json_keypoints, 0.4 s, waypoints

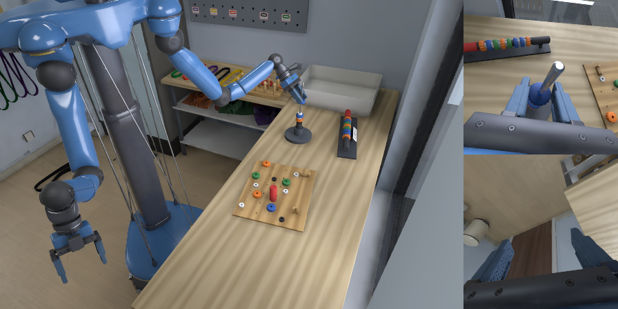R 548 -417 241, 35 -15 -93, 3 99 -15, 94. L 347 733 232, 69 14 -71, 21 -98 0, 37. Base. Camera 1205 -366 1003, -62 47 -63, 64 77 -6
{"right": {"points": [506.2, -399.3, 352.6, 546.4, -473.3, 249.9, 549.6, -360.6, 233.1]}, "left": {"points": [263.5, 716.1, 316.9, 352.6, 705.5, 232.3, 341.0, 761.0, 232.1]}, "base": [0.0, 0.0, 0.000]}

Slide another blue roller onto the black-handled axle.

{"right": {"points": [506.5, -399.4, 352.4, 546.7, -473.5, 249.7, 549.8, -360.7, 232.9]}, "left": {"points": [263.4, 715.0, 260.8, 353.6, 699.4, 176.1, 339.5, 765.6, 176.0]}, "base": [-0.3, 0.1, 0.000]}
